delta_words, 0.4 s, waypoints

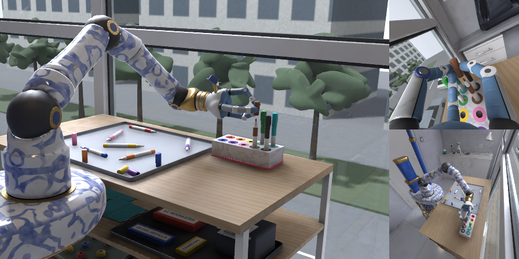R 179 275 1302, 88 1 -47, -23 87 -43, 8, tips 0 -10 144, 16 11 146, -6 0 142. Base. Camera 1222, 1 25 97, 100 -2 0

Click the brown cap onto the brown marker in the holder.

R down 3 away 2 tipnear 7 tipleft 2 close 8t500509495i482485488m513498493 B500500500
